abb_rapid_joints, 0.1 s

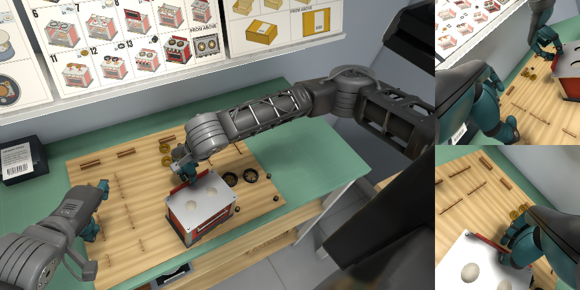R joints 73 21 -91 105 53 -85 81, 447 26 149, -29 -3 -96, 96 6 -29, 16, tips 15 32 125, 23 62 126, 6 63 125, -10 40 66. L joints 27 90 -48 133 66 -23 12, 435 248 212, 20 -17 -96, -74 62 -26, 32, tips 15 -14 108, 15 -79 109, 6 -43 74, -10 -40 66. Torso joints 541. Base. Camera 113 222 798, 48 -39 -79, -55 -83 9
T_ROB_R: MoveAbsJ [72.7,20.8,-90.6,104.6,52.5,-85.3,81.5], vmax, fine, tool0;
T_ROB_R: g_MoveTo 15.5;
T_ROB_R: Set_thumb [14.9,31.7,124.6];
T_ROB_R: Set_index [23.3,62.0,125.8];
T_ROB_R: Set_middle [6.3,62.5,125.0];
T_ROB_R: Set_ring [-9.7,40.4,65.8];
T_ROB_L: MoveAbsJ [27.0,90.0,-48.3,132.7,65.6,-22.6,12.0], vmax, fine, tool0;
T_ROB_L: g_MoveTo 32.1;
T_ROB_L: Set_thumb [15.4,-14.4,108.3];
T_ROB_L: Set_index [15.5,-79.5,109.1];
T_ROB_L: Set_middle [6.3,-43.4,74.2];
T_ROB_L: Set_ring [-9.8,-40.1,65.7];
Set_torso [540.9];
Set_base [0.0,0.0,0.0];

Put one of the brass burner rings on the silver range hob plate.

T_ROB_R: MoveAbsJ [74.3,21.5,-89.1,103.6,53.5,-83.6,76.6], vmax, fine, tool0;
T_ROB_R: g_MoveTo 49.2;
T_ROB_R: Set_thumb [14.8,12.8,124.6];
T_ROB_R: Set_index [23.3,79.0,125.8];
T_ROB_R: Set_middle [6.3,80.4,125.6];
T_ROB_R: Set_ring [-9.8,40.8,65.3];
T_ROB_L: g_MoveTo 32.5;
T_ROB_L: Set_thumb [15.5,-13.9,108.8];
T_ROB_L: Set_index [15.1,-79.5,109.1];
T_ROB_L: Set_middle [6.3,-43.6,73.7];
T_ROB_L: Set_ring [-9.8,-39.9,65.6];
Set_base [0.1,0.1,0.0];
